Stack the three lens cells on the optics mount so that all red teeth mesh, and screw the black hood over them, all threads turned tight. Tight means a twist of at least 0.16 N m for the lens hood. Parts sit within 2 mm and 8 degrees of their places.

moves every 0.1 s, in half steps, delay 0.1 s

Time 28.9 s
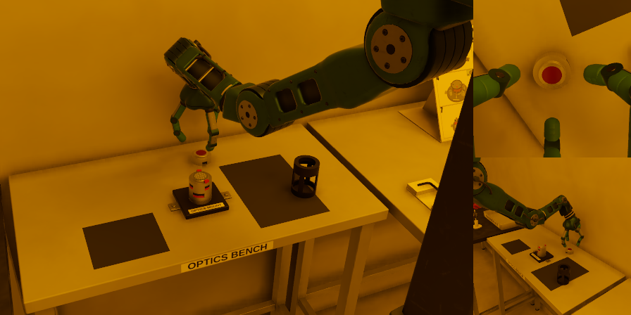C533 R485675537500600500448500415072t500456653i538522653m462522653e518619471

hold
hold
hold
R502526499t500506500i495497500m505497500
R502552499
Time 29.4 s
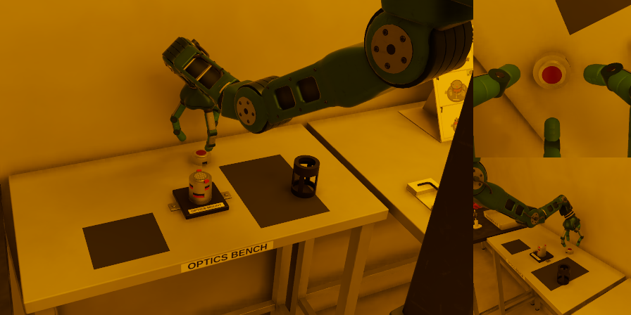C533 R485675538500600500445500417072t500456653i538522653m462522653e517618472

R502556499t500506500
R500544500t500506500i495497500m505497500
R500530500t500506500i495497500m505497500
R500518500t500506500i495497500m505497500
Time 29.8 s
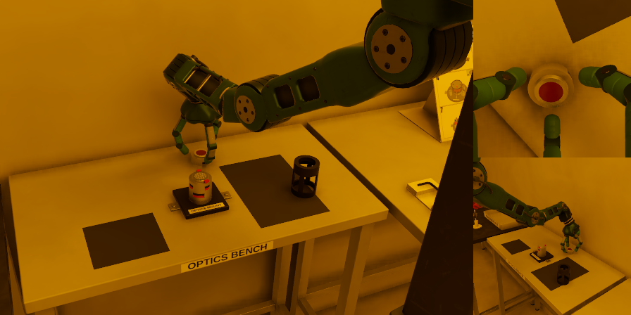C533 R485685537500600500445500417059t500463653i533519653m467519653e517617472

Rt500506500i495497500m505497500
R500502500t500506500i495497500m505497500
Rt500501500i495497500m501499500
Rt500504498i496498498m505497498
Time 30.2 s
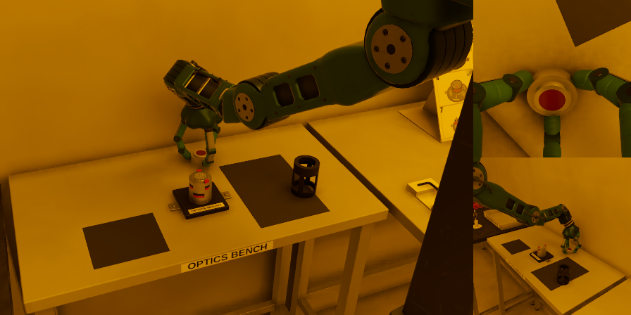C533 R485688537500600500445500417048t500469653i527516653m471517653e517616473

Rt500511496i489493495m513492495
Rt500517494i482490492m521488491
Rt500519493i479488490m523487489
Rt500518493
Rm522487490
